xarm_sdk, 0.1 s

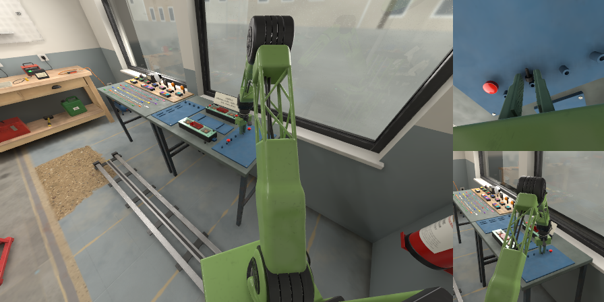R 852 -186 834, 0 0 -100, -38 92 0, 21. Base. Head -16 42. Camera 20 172 1474, 71 -20 -67, -28 -96 0
arm.set_servo_cartesian([851.8, -186.1, 833.9, 180.0, 0.0, -157.6])
arm.set_gripper_position(168)
base.move(0.0, 0.0, 0.0)
head.move(-16.0, 42.1)

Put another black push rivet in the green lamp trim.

arm.set_servo_cartesian([851.7, -186.2, 826.7, 180.0, 0.1, -157.5])
base.move(0.1, 0.1, 0.0)
